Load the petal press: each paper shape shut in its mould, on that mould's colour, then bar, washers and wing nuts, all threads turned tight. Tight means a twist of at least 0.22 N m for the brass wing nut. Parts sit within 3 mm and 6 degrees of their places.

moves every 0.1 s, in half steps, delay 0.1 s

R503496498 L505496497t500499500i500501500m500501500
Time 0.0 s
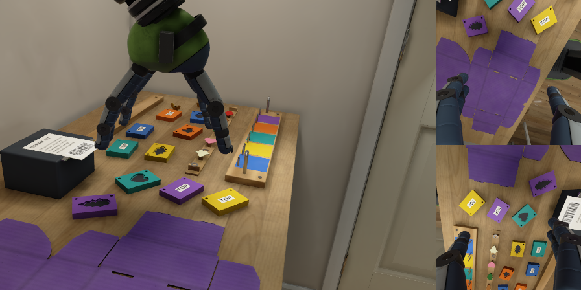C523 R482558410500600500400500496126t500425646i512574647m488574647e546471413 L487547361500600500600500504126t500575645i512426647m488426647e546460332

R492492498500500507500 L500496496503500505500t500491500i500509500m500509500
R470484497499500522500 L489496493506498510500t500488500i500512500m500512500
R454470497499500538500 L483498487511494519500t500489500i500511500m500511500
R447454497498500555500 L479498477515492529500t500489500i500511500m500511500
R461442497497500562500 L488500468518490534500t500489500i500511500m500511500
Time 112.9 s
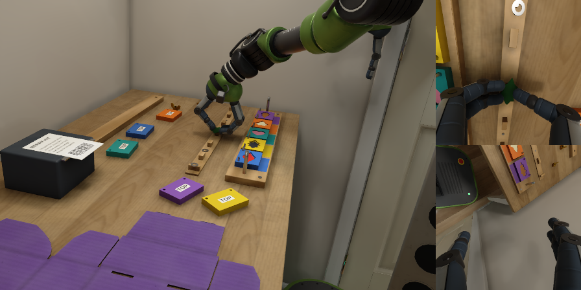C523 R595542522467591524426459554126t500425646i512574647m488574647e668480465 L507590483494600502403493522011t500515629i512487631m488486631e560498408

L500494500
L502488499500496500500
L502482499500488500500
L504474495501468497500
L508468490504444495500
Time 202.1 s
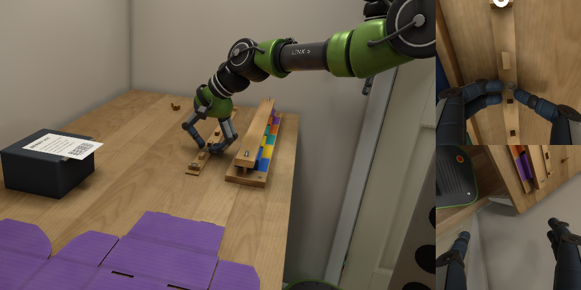C523 R595553522467591524426459554126t500425646i512574647m488574647e668492465 L501592458497600502408496538015t500517629i512485631m488485631e576507393

hold
hold
hold
L500500500
L500502500
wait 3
Lt500496500i500504500m500504500
Lt500495500i500505500m500505500
Lt500495500i500505500m500505500
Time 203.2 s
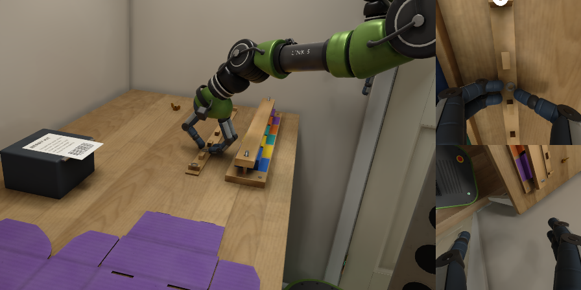C523 R595553522467591524426459554126t500425646i512574647m488574647e668492465 L501593458496600502408496538012t500515629i512486631m488486631e576507393

Lt500495500i500505500m500505500
Lt500495500i500505500m500505500
Lt500501500i500501500m500505500
Lt500499499i500502498m500501499
Lt500497498i500504498m500501499
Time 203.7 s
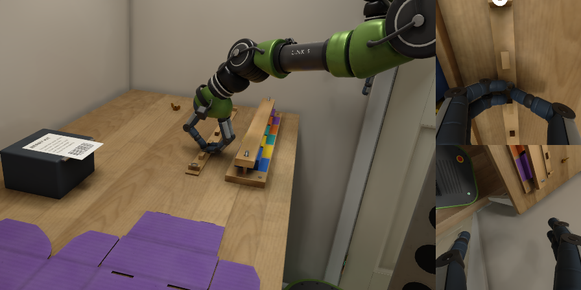C523 R595554522467591524426459554126t500425646i512574647m488574647e668492465 L501592458496600502408496538003t500512630i512489632m488493631e576507393

L500502500t500496498i500503498
hold
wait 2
L502498499
L502496499
L502492499
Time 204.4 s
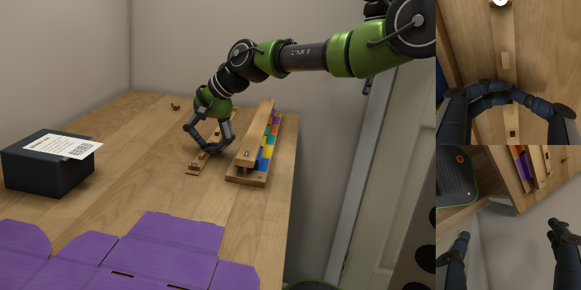C523 R595554522467591524426459554126t500425646i512574647m488574647e668492465 L501592458497600502408496538003t500511630i512489631m488493630e576507393

L500476500500496500500
L502456496500486500500
L508426486500464500500
L519402470499442498500
L530404449499424498500
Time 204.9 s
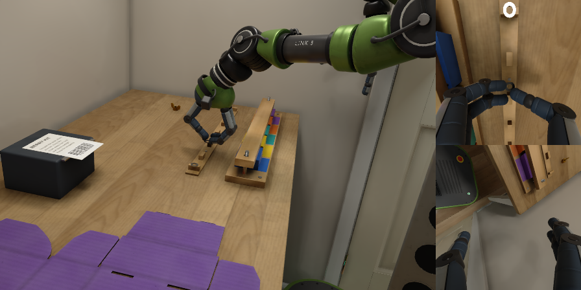C523 R595554522467591524426459554126t500425646i512574647m488574647e668492465 L502582456497600501403496524003t500511630i512489631m488493630e578506390

L542422433499416498500
L551452418497412499500
L557474408497412499500
L562490400498416501500
L561496399498422501500
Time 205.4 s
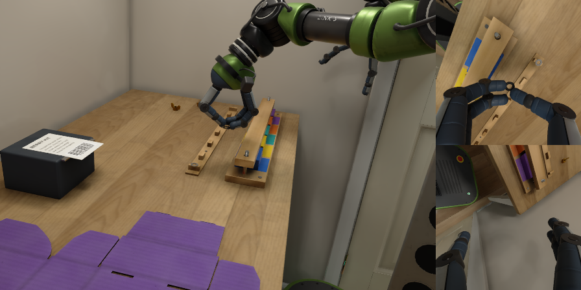C523 R595553522467591524426459554126t500425646i512574647m488574647e668492465 L513572440497600499406497465003t500511629i512489631m488493630e583502380

L552500415498440501500
L539500437497460499500
L522506463
L510510482
L502512496
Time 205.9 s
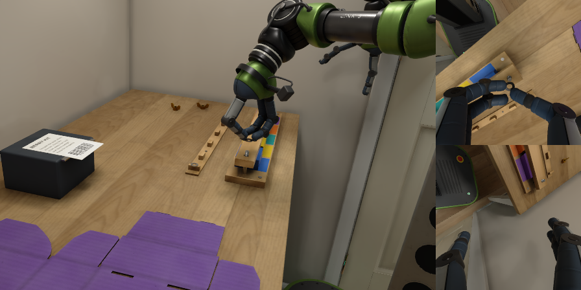C523 R595553522467591524426459554126t500425646i512574647m488574647e668492465 L520572428497600498420497440003t500511629i512489631m488493630e588498374

hold
hold
L500502500500500500500
hold
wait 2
L498508501
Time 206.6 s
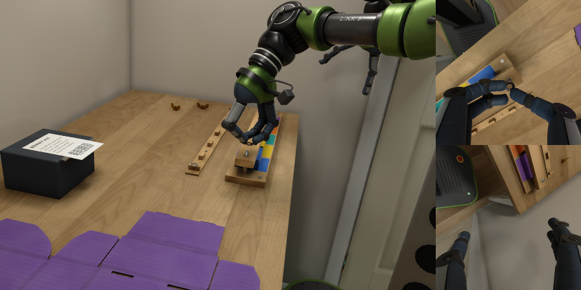C523 R595553522467591524426459554126t500425646i512574647m488574647e668492465 L520573428498600498420497440003t500511629i512489631m488493630e588498374

L498516501
L498522501
L498520501
hold
hold
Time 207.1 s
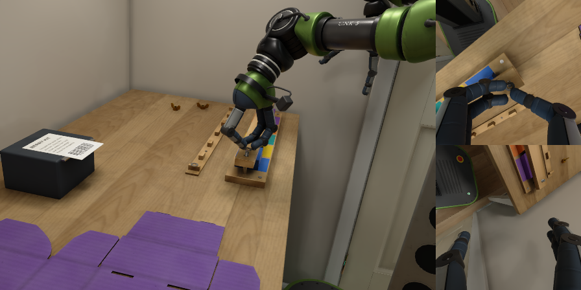C523 R595553522467591524426459554126t500425646i512574647m488574647e668492465 L520577428498600498420497440003t500511629i512489631m488493630e587498375

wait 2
L500502500
L500504500
L500508500
L500510500
L502510499
